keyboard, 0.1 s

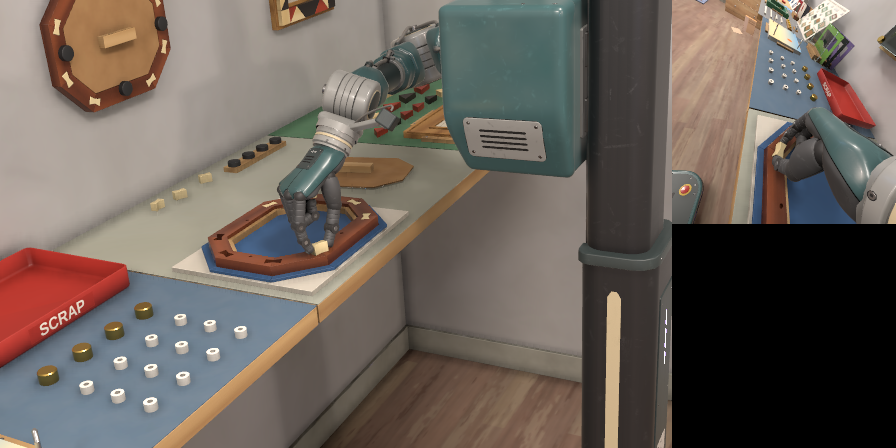R -76 533 1252, 3 99 -14, -78 -6 -62, 10, tips 15 30 124, 15 64 125, 7 45 63, -10 43 55, -22 41 51. Base. Camera 577, -4 38 93, 100 9 0

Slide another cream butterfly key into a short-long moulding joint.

> s1 x10
